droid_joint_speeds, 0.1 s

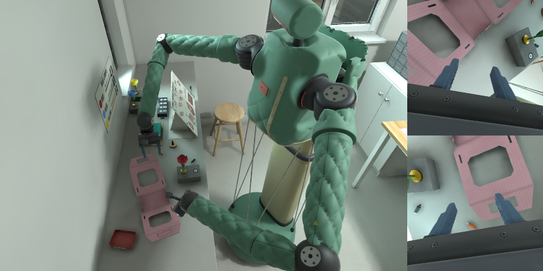R joints 70 67 -100 115 75 -57 -23, 622 -338 148, 5 21 -98, 96 -28 -1, 72. L joints 72 42 -105 111 79 -36 5, 633 15 139, 1 -58 -81, -88 -39 27, 60. Torso joints 913. Base. Camera 883 675 1244, -36 -62 -69, -86 51 -1

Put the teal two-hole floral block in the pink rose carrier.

[-0.06, 0.35, 0.01, 0.07, -0.03, -0.09, -0.08, 0.35, -0.24, 0.17, 0.16, 0.07, -0.14, 0.36, 0.54, 0.46, 0.000, 0.000, 0.000, 0.00]
